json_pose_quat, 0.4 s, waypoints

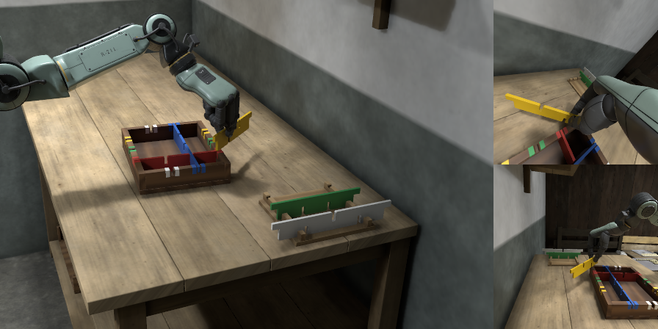R 655 46 113, 17 8 -98, 65 -76 5, 0, tips 19 47 149, 22 66 151, 8 54 76, -14 52 68. Base. Camera 330 -1229 662, 26 86 -44, 96 -27 3
{"arm": {"position": [0.655, 0.046, 0.113], "rotation": [0.008, -0.934, -0.345, -0.096], "gripper": 0.000, "thumb": [0.019, 0.047, 0.149], "index": [0.022, 0.066, 0.151], "middle": [0.008, 0.054, 0.076], "ring": [-0.014, 0.052, 0.068]}, "base": [0.000, 0.000, 0.000]}

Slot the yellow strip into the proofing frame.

{"arm": {"position": [0.643, 0.071, 0.113], "rotation": [0.040, -0.813, -0.572, -0.098], "thumb": [0.020, 0.057, 0.145], "index": [0.024, 0.055, 0.146], "ring": [-0.014, 0.051, 0.068]}}
